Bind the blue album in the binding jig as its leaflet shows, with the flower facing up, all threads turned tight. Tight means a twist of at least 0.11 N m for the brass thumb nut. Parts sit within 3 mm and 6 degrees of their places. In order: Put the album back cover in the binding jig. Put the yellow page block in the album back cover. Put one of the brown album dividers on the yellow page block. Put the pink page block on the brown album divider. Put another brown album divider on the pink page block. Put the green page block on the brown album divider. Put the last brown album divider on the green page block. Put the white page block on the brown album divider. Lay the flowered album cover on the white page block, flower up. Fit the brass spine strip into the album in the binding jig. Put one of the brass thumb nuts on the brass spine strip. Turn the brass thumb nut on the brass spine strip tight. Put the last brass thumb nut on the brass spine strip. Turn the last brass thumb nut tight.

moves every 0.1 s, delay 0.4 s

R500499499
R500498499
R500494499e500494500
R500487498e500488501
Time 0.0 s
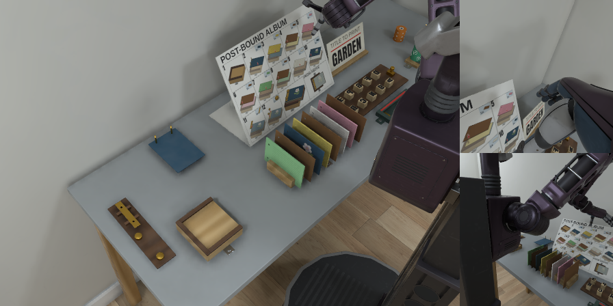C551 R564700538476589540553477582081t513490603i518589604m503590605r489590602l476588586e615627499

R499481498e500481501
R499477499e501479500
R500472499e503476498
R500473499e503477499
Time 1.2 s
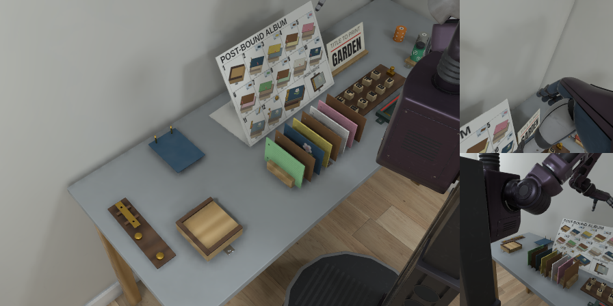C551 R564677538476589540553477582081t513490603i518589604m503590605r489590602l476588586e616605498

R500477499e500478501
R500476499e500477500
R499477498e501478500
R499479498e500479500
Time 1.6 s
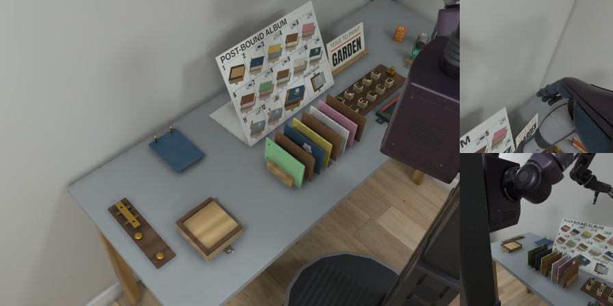C551 R564668538476589540553477582081t513490603i518589604m503590605r489590602l476588586e616596498

R500482499e499481502
R500487499e498484503
Re498492503
hold
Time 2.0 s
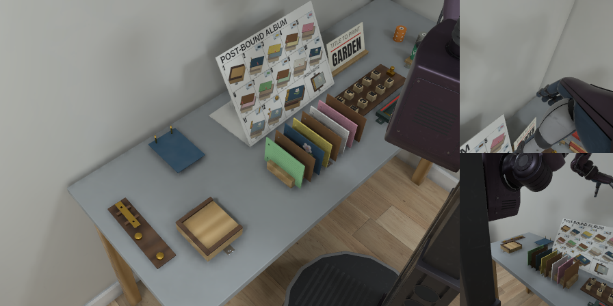C551 R564659538476589540553477582081t513490603i518589604m503590605r489590602l476588586e616587498

hold
hold
hold
hold
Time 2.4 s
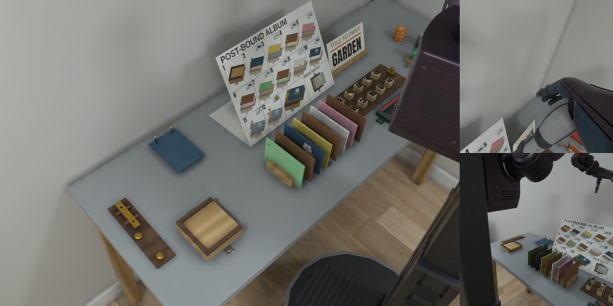C551 R564656538477589540553477582081t513490603i518589604m503590605r489590602l476588586e615583499

R501498500500501501500
R505497503500503502500
R512495507500507505500
R519493511499511509500e519500500
R526493515498516512500e526501499
R533493517497519515500e532504500
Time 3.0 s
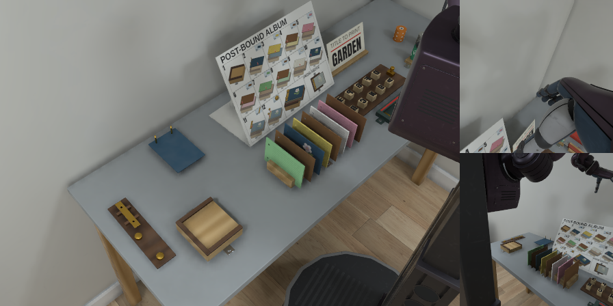C551 R564656538476589540554478581081t513490603i518589604m503590605r489590602l476588586e616583499

R538495518497522518500e538507501
R542499518496525521500e541511501
R545505517494528523500e543516501
R546511514492531525500e545522502
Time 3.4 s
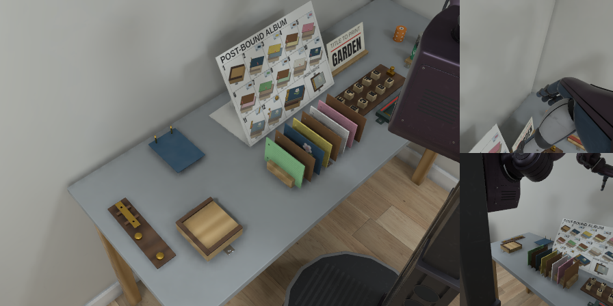C551 R573653544471586543570488570081t513490603i518589604m503590605r489590602l476588586e627584499

R543519510490531526500
R537528505488532527500
R528537500485532528500e537541505
R518543496483533529500e531548508
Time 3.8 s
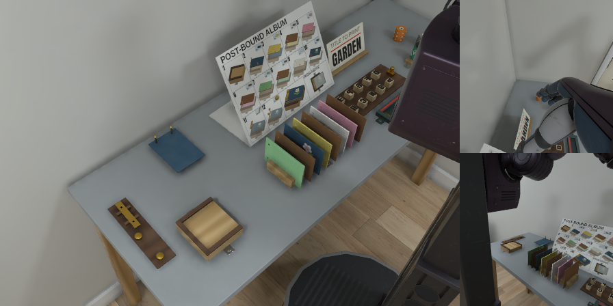C551 R593654552461577550591524534081t513490603i518589604m503590605r489590602l476588586e645590499

R506546494481535529500e524551510
R496548493479539528500e514551512
R487548491476543526500e506551513
R478545490474546524500e496548515
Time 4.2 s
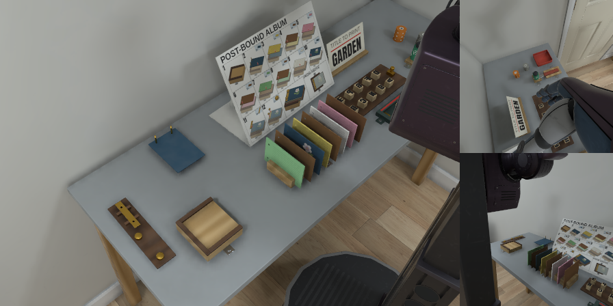C551 R605666554455571554581558491081t513490603i518589604m503590605r489590602l476588586e661607501

R468540488472545520500e490545516
R460534485471543515500e481538518
R454526484471539511500
R451519484472535507500e471525517
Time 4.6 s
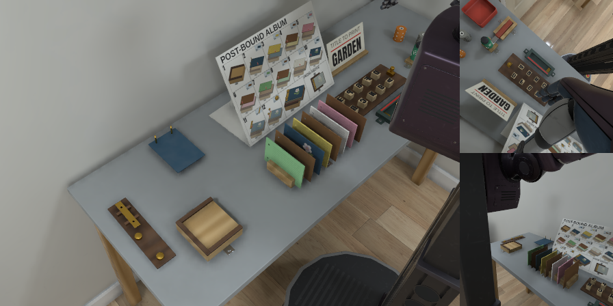C551 R603686551459571557531570435081t513490603i518589604m503590605r489590602l476588586e665627506

R450511484473532504500
R451504485475529501500e466516515
R453498487477527499500e466501514
R457491491481524497500e466488513
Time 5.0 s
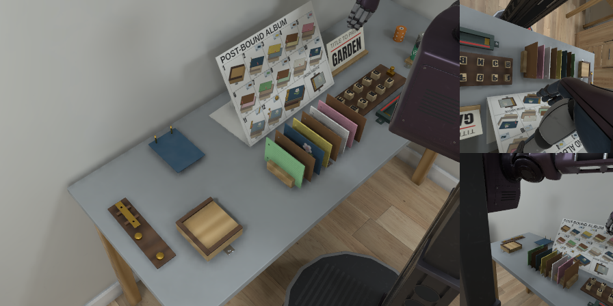C551 R587700545475586544470536412081t513490603i518589604m503590605r489590602l476588586e655642513

R462487494484522496500e468488510
R467486495486520496500e473489507
R471485497489518496500e477488505
R476485498491516496500
